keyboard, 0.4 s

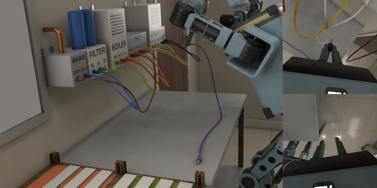R 510 383 2090, 0 100 -1, 14 1 99, 35. L 236 263 1846, -36 93 2, 7 0 100, 15. Base. Camera 613, -2 28 96, 100 7 0

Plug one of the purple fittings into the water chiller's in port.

L> a45 r4 w90 i2 e16 j6 x15
